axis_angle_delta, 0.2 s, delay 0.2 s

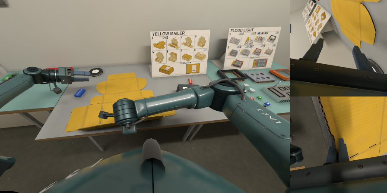R 362 86 830, 39 8 -92, 89 20 40, 3. L 585 354 916, 49 -80 -35, 36 55 -75, 70. Base. Head 3 46. Camera 110 4 1261, 70 3 -72, 5 -100 0

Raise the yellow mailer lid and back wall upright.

right position: 0.0 -0.4 1.5; rotation: 0.98 0.18 0.03 4.3; gripper: 0.0
left position: 0.3 0.3 0.1; rotation: -0.76 0.07 0.65 7.9
base: 0.0 0.0 0.0
head: -0.1 0.0
